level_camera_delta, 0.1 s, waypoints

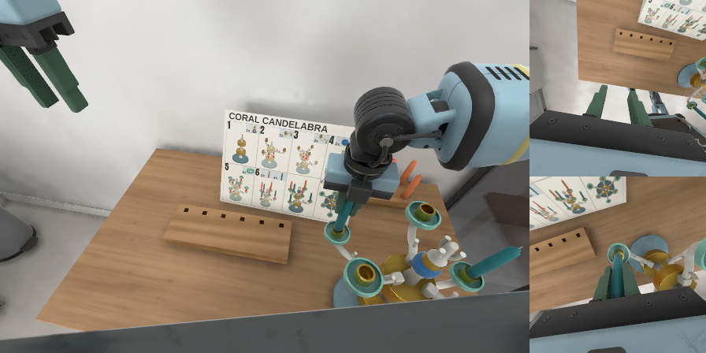R 164 404 267, 2 100 -1, 97 -2 -25, 17. L -265 166 279, 0 100 0, 97 0 -24, 37. Base. Camera 667, 0 75 66, 100 0 0

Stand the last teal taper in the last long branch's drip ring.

R500503500500500500496 L500500499502500501500 B501500500
